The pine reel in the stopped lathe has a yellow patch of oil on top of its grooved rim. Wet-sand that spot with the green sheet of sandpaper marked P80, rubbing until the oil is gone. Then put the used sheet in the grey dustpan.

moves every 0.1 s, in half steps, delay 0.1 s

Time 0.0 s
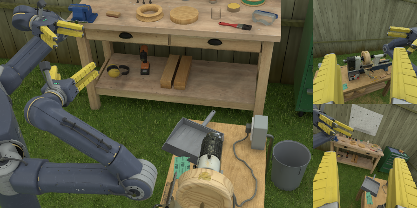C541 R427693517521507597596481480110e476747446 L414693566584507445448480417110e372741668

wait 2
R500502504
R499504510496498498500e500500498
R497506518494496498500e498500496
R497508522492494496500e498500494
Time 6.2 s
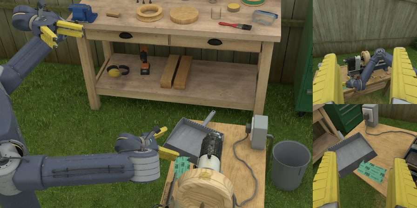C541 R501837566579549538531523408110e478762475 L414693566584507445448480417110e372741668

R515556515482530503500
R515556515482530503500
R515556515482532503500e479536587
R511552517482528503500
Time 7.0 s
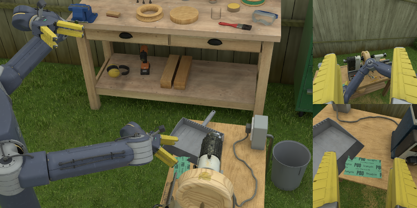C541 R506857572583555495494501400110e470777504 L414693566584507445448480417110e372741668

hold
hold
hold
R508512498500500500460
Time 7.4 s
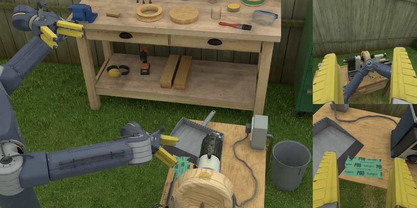C541 R506857572583555495493500400110e470777505 L414693566584507445448480417110e372741668

R514526495500500500460
R516536493500498500460
R518538493
R520540495500498500500
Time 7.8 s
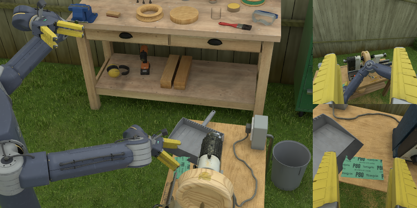C541 R509864571583555495494500400103e469782504 L414693566584507445448480417110e372741668

R522542495500498500460
R520538495500498500464
R514534497
R508526500
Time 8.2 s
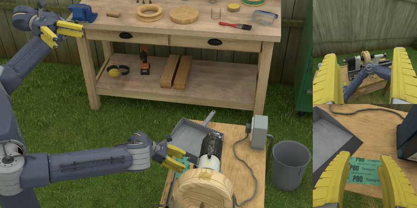C541 R513871570583555495494500400058e468786504 L414693566584507445448480417110e372741668

R502520500
R500516500
R502514500
R500514500
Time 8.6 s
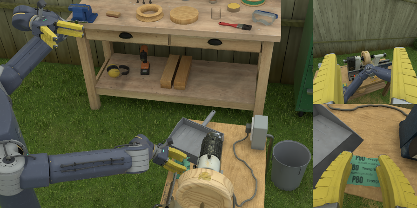C541 R514876570583555496495500400056e466790505 L414693566584507445448480417110e372741668

R500514500
R500510500
hold
hold
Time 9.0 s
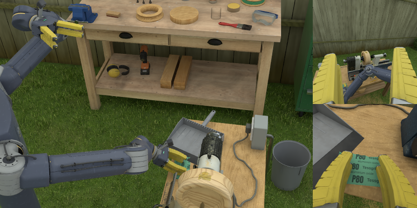C541 R514877570584555496495500400056e466792505 L414693566584507445448480417110e372741668

R500506498500500502490
R500508498500500504490
R500510498500500504490
R500510498500500502490
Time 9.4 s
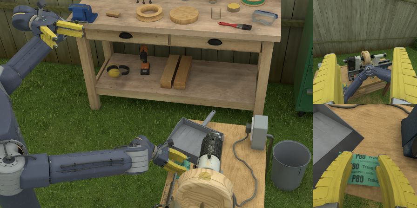C541 R514877570583556496495500400049e466791505 L414693566584507445448480417110e372741668

R500510498500500502490
R500510498500500504490
R500510498500500504490
R498510498500500504490
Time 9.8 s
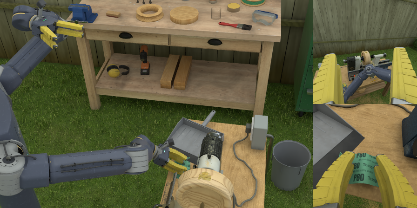C541 R514877571582557496495500400041e466791505 L414693566584507445448480417110e372741668

R498508496500500504490
R498506498500500502490
R500506498500500502490
R500504500500500502490
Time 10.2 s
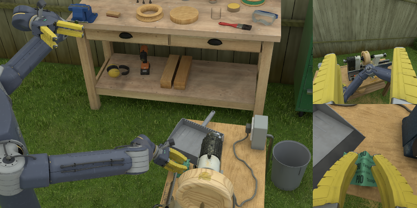C541 R514877570581558496495500400027e467790504 L414693566584507445448480417110e372741668

R500504498500502502490
R500504500500500502490
R498504500500500502490
R498504498500500500492
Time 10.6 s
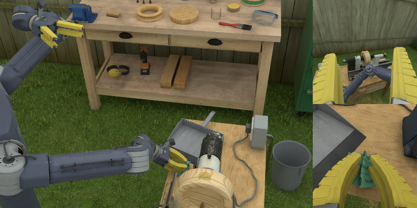C541 R514877570580559496495500400012e467790504 L414693566584507445448480417110e372741668

R500504500500500500494
R500504500500500500495
hold
R498500500
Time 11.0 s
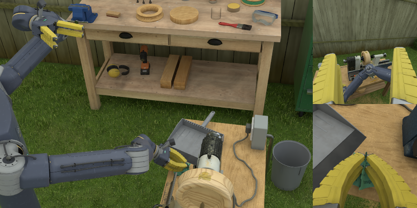C541 R514878570581559496495500400002e467790504 L414693566584507445448480417110e372741668

R498486502
R498466506500502500500
R495438510
R493416510500502500500
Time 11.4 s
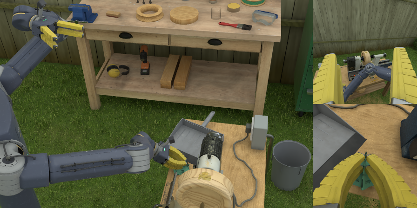C541 R514873571581559495494500400002e467788504 L414693566583507445448480417110e372741668

R490400503500504500500
R482392495
R477392487500504498500
R473392476e515420477
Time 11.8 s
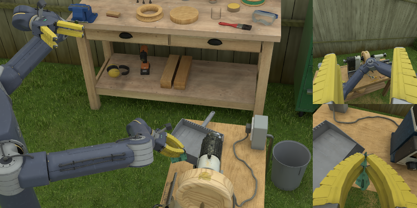C541 R510848571581559494492501400002e472772499 L414693566583507445447480417110e372741668

R470396466498504500500
R468398460498506500500
R469404454
R469406448
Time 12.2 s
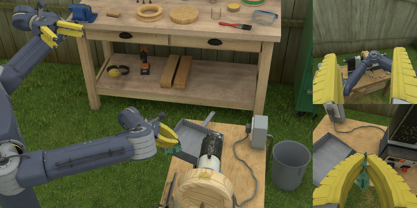C541 R503827562581558492490501400002e475754492 L414693566583507445447480417110e372741668

R469408442498504500500
R470408438498506500500
R470412434
R472416428498504500500
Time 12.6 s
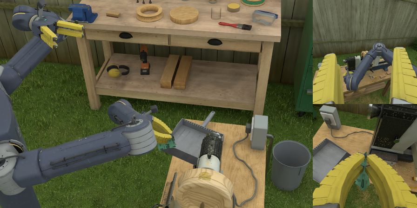C541 R497807550581558491489500401002e475736481 L414693567583507445447480417110e372741668

R477420422
R479422421500506500500
R481426415500506500500
R485428413
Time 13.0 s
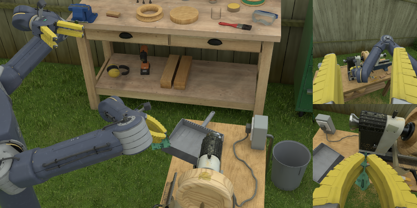C541 R492790533581558489487501401002e471720465 L414693566583507445447480417110e372741668

R492432407498504498500
R498436406e472466396
R502442402498506500500e471482386
R508446398
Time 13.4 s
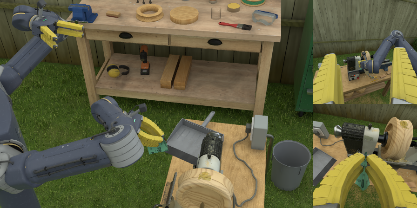C541 R491777513581557488485500401002e466713442 L414693566583507445447480417110e372741668

R514450399500504500500
R520456399
R524464403498504498500
R525472413
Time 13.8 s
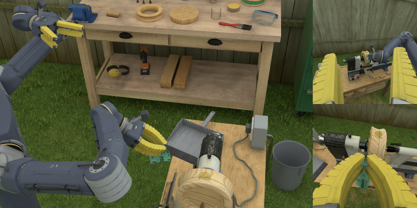C541 R495767491581557486483500402002e457718416 L414693566583507445447480417110e372741668

R522478435
R515486455500502500500
R507494478
R502498494
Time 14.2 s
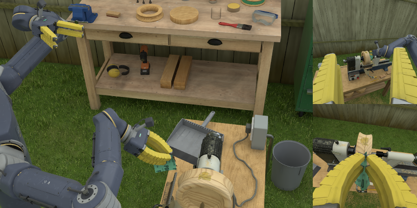C541 R498764481581557485482500402002e452723404 L414693566583507445448480417110e372741668

hold
R500500500
R504500500
R520498501
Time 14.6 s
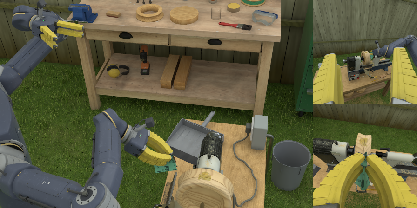C541 R499764481581557485482500402002e453723404 L414693566583507445448480417110e372741668

R542498503500500502500
R570498502502500504500
R592496504502500506500
R602496504502500506500
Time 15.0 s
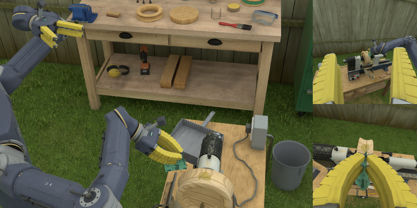C541 R510763482580559485481500402002e454726405 L414693566584507445448480417110e372741668

R604498504502500506500
R598506502502500506500
R588516499502500504500
R566524498
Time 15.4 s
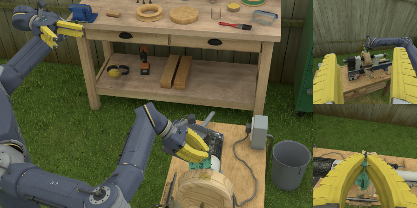C541 R531764482576563485480500402002e458730409 L414693566584507446448480417110e372741668

R542532499
R521532509
R509532523
R500528530
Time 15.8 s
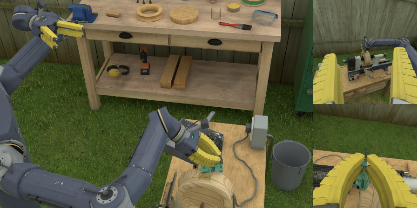C541 R540771484576563485480500402002e462735413 L414693566584507445448480417110e372741668

R498528526
R499522516
R498516502
R495508484
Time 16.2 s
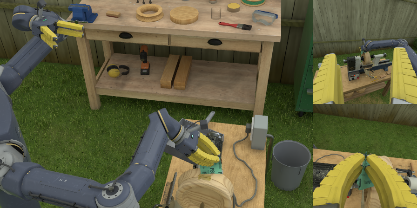C541 R539776488576563485481500402002e464736416 L414694566584507445448480417110e372741668

R492504467
R491502457
R491500457
R491500457
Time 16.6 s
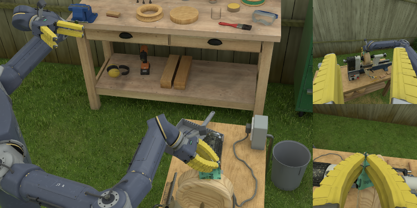C541 R537776480576563485481500402002e460738409 L414693566583507445448480417110e372741668

R493504455498498502500
R498506464484486507500
R503508476475480509500
R504508496494496504500e498494500
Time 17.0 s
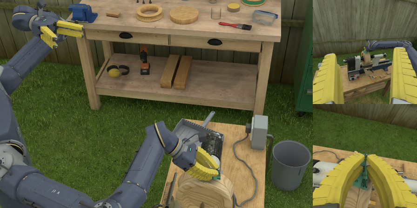C541 R537777473575564485489491401002e457740403 L414693566583507445448480417110e372741668

R503508510520518497500
R503504518534530494500
R503504516532528494500
R502506504506506498500
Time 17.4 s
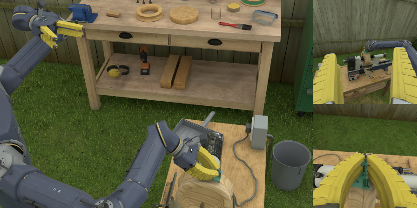C541 R538777475575565485473510404002e458739405 L414693566584507445448480417110e372741668

R498510492480482505500
R497510486465470508500
R495506486468472506500
R496508496492494502500
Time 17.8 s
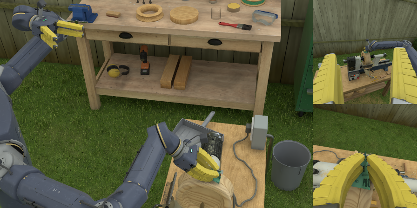C541 R537778474575565486487493401002e458740404 L414693567584507445448480417110e372741668

R500512506520518497500
R503508516534530494500
R505500516532528494500
R504488508510510497500
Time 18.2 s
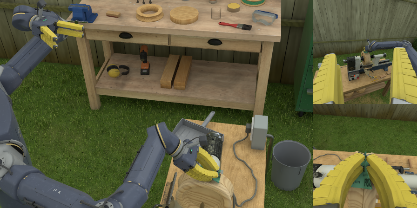C541 R537778475575565485473510404002e458740405 L414693566583507445447480417110e372741668

R496478500486490499500
R476482497472478494500
R460496494467476488500
R468508494468480492500
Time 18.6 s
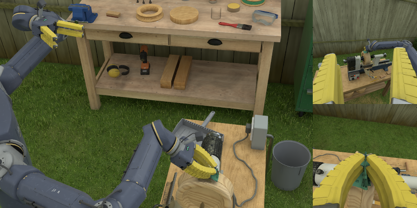C541 R533775474579559485485495401002e457740402 L414693566584507445448480417110e372741668

R484514495478486499500
R498514504504502498500e500498502
R501512510530520494500
R503506518543530493500
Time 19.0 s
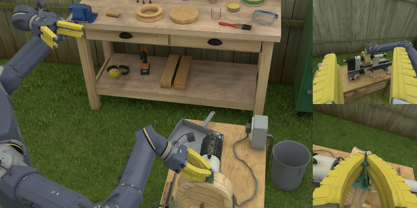C541 R531778474581556484483496401002e456740402 L414693566583507445447480417110e372741668

R505506518538528494500
R502506506508506498500
R498510492478484505500
R497508484461472510500
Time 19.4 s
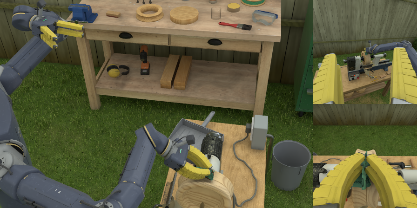C541 R531778476581556484478503402001e457740403 L414693566584507445448480417110e372741668

R499504486461472510500
R498490496486490503500
R494480506514510497500
R479486515532522494500
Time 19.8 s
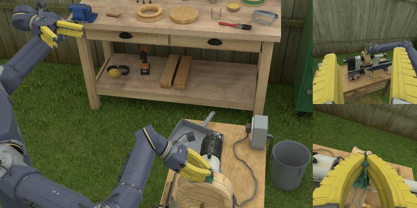C541 R530776475581557484486493401002e456740402 L414693566583507445448480417110e372741668

R467502520539526492500
R475516517535526492500
R489520509524518495500
R500518498494496502500
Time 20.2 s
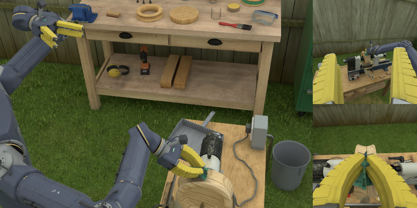C541 R525778478581556484470517406002e457740403 L414693566584507445448480417110e372741668

R501512490463474508500
R499508486447462513500
R497502486449464511500e491492489
R492490494480488505500
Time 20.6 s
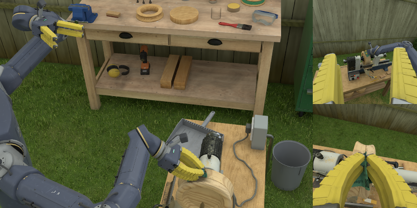C541 R525779476581557485491486401002e456740401 L414693567584507445448480417110e372741668

R488482505518514497500
R475496515543530493500
R465516516553536489500
R475526511553536489500
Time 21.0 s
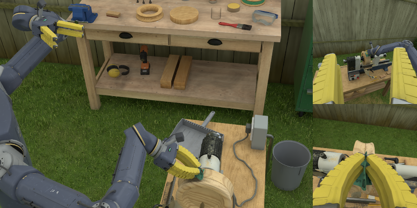C541 R520779478581557485474511404002e456739402 L414693566583507445448480417110e372741668

R494524504541528492500
R504516498492496502500
R506510494441460513500
R504508494415440519500
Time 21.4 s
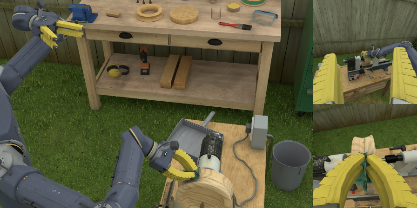C541 R519782478581556484476508403002e457741402 L414693566584507445448480417110e372741668

R500506492417442517500e494490496
R496498494449466511500
R494488498488492503500
R486474501512508499500
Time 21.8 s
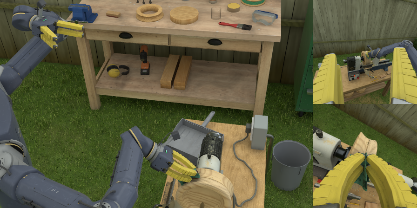C541 R519781477581557484502470405002e456739402 L414693566584507445448480417110e372741668

R476464505520514495500
R457464509522516495500
R439470514524516495500
R423476519522516495500
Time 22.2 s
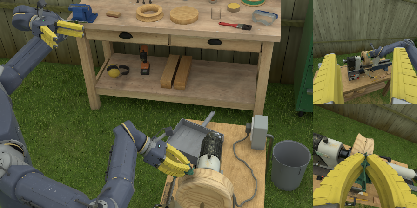C541 R509774479581557485490488401002e455734402 L414694566583507445448480417110e372741668

R421482521518514497500
R435488518514512499500
R453492511510508499500
R476496505
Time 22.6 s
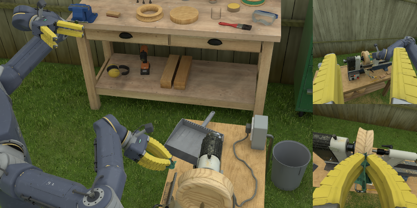C541 R495771482581556485482500402002e455726406 L414693566583507445448480417110e372741668

hold
R500500500500502500500
hold
hold
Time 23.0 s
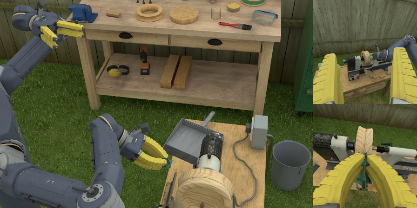C541 R494770482581556484481500402002e455725407 L414693566584507445448480417110e372741668

R502500500500500502500
hold
hold
hold
